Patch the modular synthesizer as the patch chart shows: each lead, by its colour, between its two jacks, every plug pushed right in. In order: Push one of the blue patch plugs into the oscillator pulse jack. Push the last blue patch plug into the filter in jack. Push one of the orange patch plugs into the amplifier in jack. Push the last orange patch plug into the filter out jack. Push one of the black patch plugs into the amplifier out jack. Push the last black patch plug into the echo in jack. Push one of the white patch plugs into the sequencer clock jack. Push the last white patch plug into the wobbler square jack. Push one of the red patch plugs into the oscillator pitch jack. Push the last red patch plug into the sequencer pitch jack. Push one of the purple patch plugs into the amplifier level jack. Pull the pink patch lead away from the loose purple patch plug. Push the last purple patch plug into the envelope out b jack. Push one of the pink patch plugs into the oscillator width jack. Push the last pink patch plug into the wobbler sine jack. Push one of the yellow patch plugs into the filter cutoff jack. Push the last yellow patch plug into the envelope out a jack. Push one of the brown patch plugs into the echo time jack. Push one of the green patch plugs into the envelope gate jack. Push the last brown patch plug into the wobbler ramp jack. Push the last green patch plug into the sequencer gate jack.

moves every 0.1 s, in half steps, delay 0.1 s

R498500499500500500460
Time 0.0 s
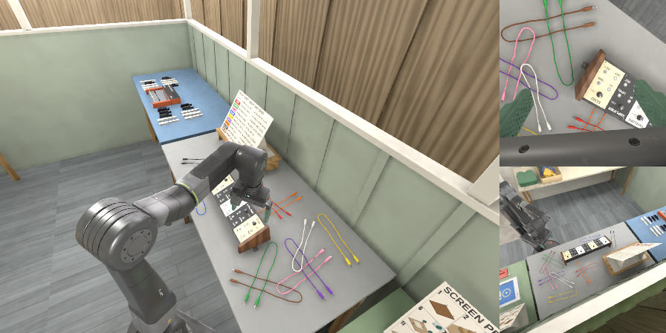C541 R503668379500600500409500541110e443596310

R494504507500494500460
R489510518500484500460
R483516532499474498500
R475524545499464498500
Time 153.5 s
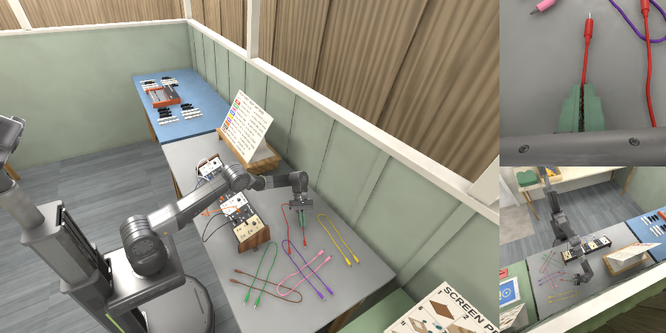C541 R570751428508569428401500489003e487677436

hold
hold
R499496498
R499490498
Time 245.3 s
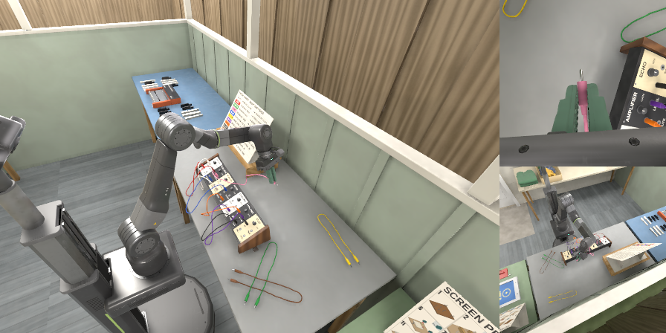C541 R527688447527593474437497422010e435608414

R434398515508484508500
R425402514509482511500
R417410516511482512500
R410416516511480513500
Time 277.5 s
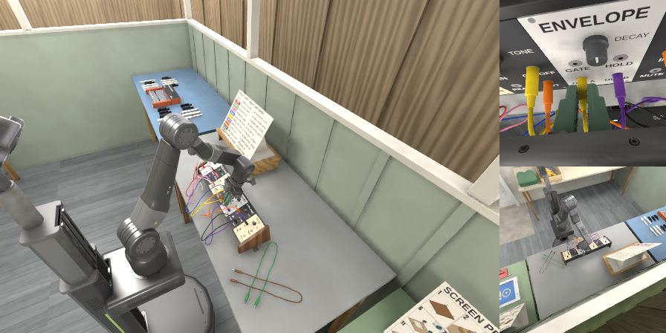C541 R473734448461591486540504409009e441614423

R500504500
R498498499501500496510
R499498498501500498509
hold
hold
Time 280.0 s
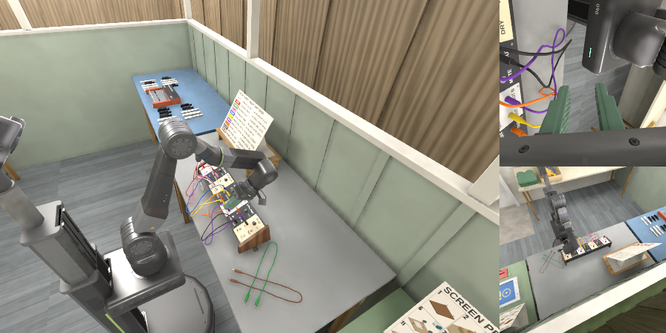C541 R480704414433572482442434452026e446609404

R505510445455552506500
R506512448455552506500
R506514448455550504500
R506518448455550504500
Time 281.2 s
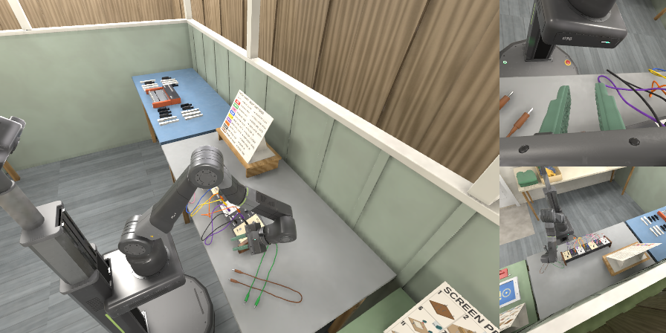C541 R488721381419557511480455587026e470622385

R517550463459548507500
R513548468460542508500
R507544475466536509500
R505544483472528511500
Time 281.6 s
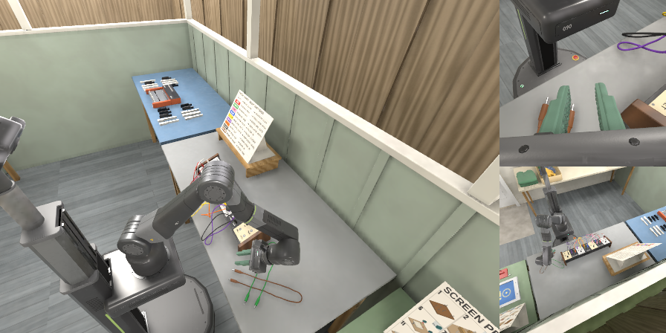C541 R492732373421557521515485598026e478630378

R501542488479520509500
R499536496
R498526499500500500500
R498514501
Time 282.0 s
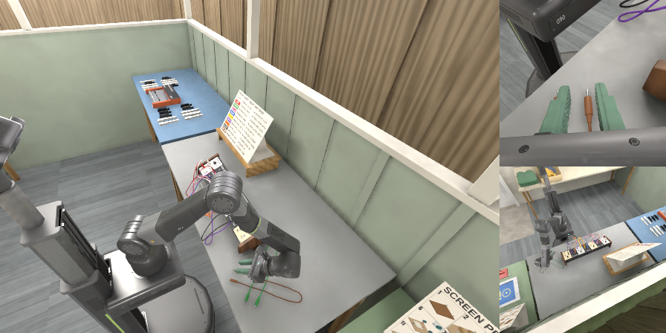C541 R493742370421556525531501595026e483636374

hold
hold
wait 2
R498498501
R497498503
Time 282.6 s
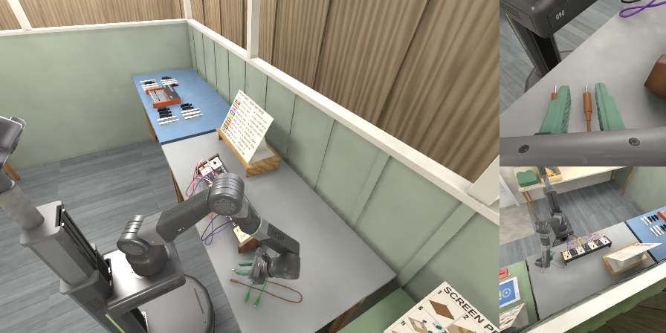C541 R493743370421556525530500595026e484638374

hold
hold
hold
R498514501498500491495
R499528502496502484500
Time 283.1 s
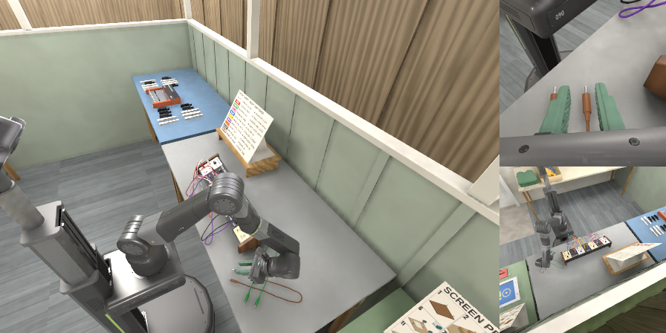C541 R493743370421556525530500595026e484638375

R499528502495502488500
R498524501498500493500
R498518501
R498512501
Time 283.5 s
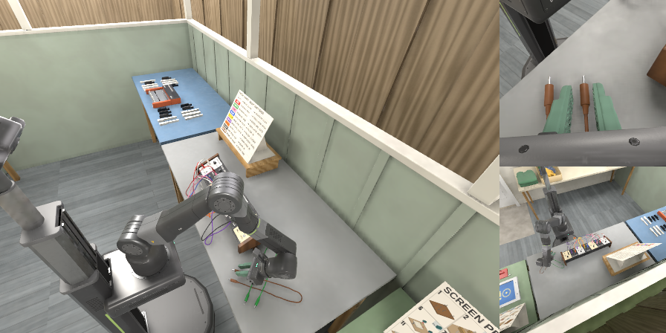C541 R493749370426563524530500595021e484638375

R498506501
R498502501500500500479
hold
R498500499
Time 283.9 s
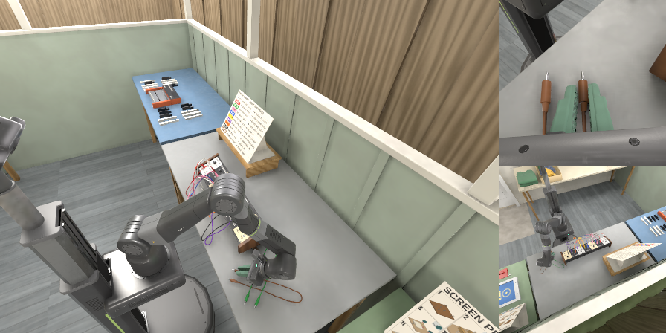C541 R493751370426563524530500595010e485639375

hold
hold
hold
R498484501
R498468501498500499500
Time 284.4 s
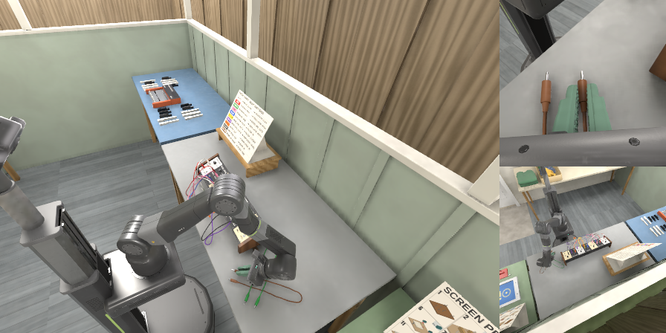C541 R493751370426562524530500595009e485639375

R498458499488502492500
R501454496475504487500
R507454498461508483500
R513454497452512480500
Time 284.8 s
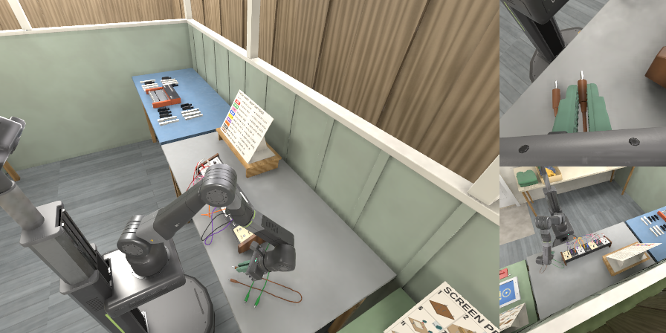C541 R494741370432572514534514593009e476628378

R523452498446516478500
R534448499444520476500
R543448502445524474500
R549448503446526472500
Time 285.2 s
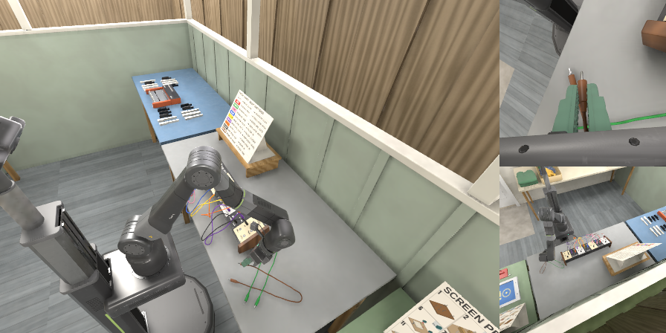C541 R500731369445583493549539578009e467620384

R554450507446526470500
R553448513448526471500
R540444526448530471500
R527442539449532469500
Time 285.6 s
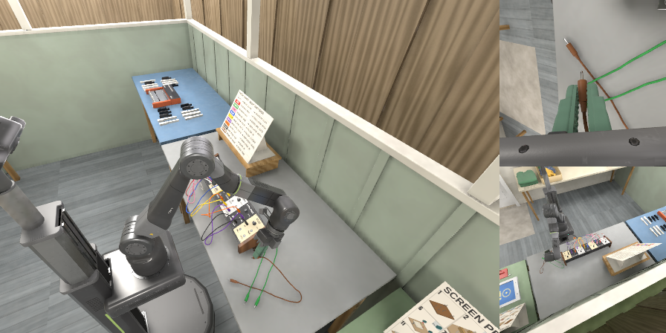C541 R513719373460585465575552541009e460616393

R506444554450532469500
R488448563452534470500
R471452567452534470500
R457460565452534470500
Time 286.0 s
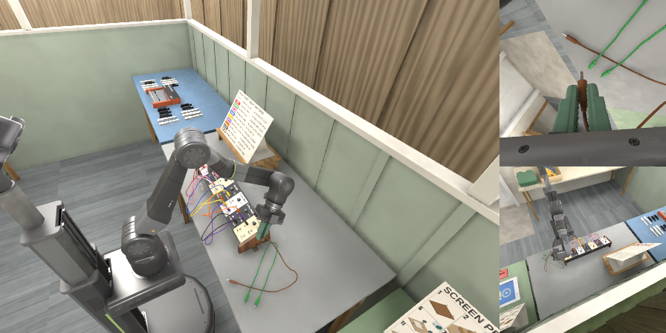C541 R513708384467578446590542507009e456614400

R442472558453534468500
R435482554456534465500
R436494550471532456500
R446508545487526449500
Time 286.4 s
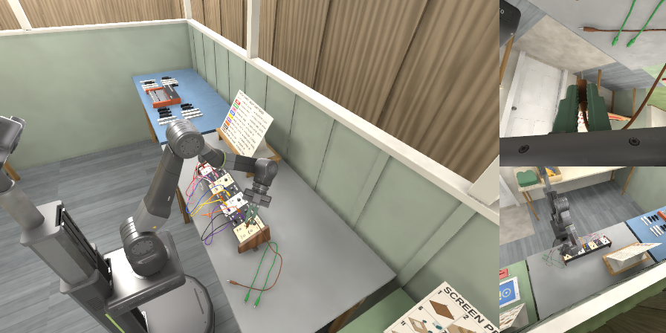C541 R500703397471565430595514473009e449613410

R470520531511516447500
R496526522533504451500
R512530516544498456500
R518534516543496464500
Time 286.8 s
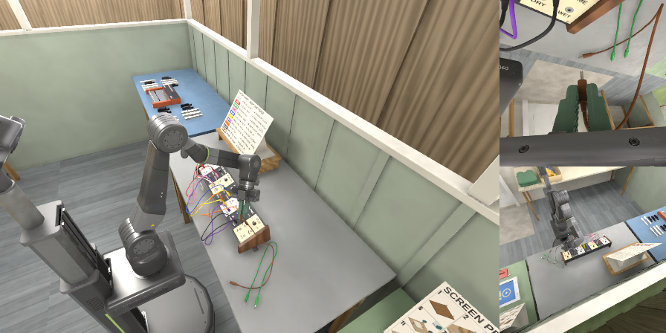C541 R496709404495583444591480462009e433604406

R521544514529496479500
R521552512513498491500
R520550512
R514544508
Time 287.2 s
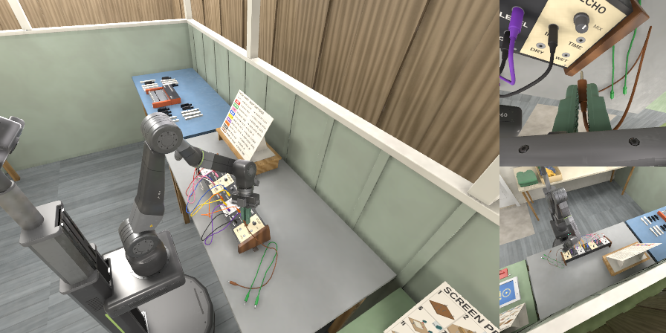C541 R500718407504590456589477461009e434604405

R511532505
R507522504
hold
R500502500
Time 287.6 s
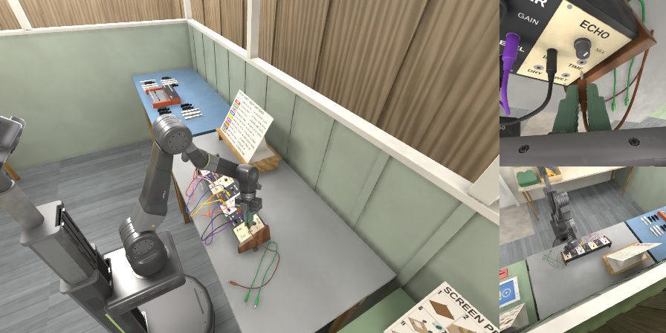C541 R503725409504590456589477461009e440608409

hold
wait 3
R497498497
hold
R499500498
